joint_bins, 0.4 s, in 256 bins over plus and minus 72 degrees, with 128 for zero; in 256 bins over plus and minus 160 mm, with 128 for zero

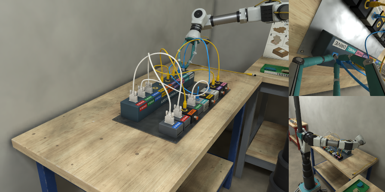R joints 87 52 -99 67 -52 73 94, 619 -216 103, -3 58 -82, 0 82 58, 14, tips 0 -17 199, 11 5 201, -11 5 201. Torso joints 374. Base. Camera 20 1003 532, 53 -74 -41, -82 -58 0

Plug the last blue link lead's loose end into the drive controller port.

127 128 128 127 128 128 127 0 128 128 128 128 128 128 128 128 128 128 128 128 128
